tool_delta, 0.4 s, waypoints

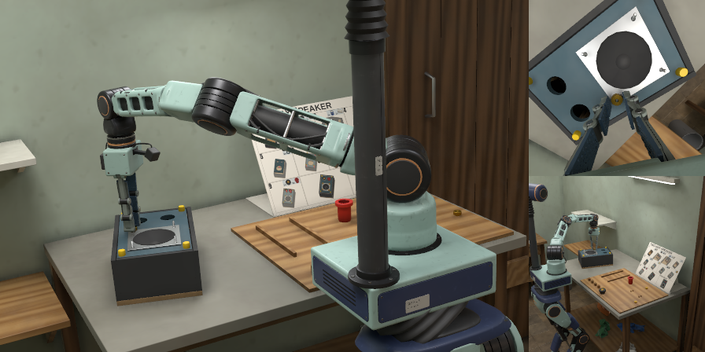R -356 651 1741, 0 100 -1, -18 -1 -98, 26. Base. Camera 796, -2 31 95, 100 7 0

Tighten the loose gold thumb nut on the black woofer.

R500500499500501389500 B500500500
